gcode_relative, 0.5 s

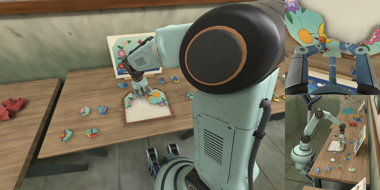R 430 128 40, 5 -19 -98, 41 90 -15, 41, tips 0 -29 146, 24 15 145, -24 14 145. Base. Head -10 55. Camera 50 197 561, 57 -10 -82, -17 -98 0

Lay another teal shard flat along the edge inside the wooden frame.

G91 G1 X0.3 Y0.4 Z-11.2 A0.0 B0.0 C0.0 S26.7
M100 (thumb) 0.0 -15.4 7.9
M100 (index) 19.8 10.7 13.0
M100 (middle) -18.0 10.7 11.6
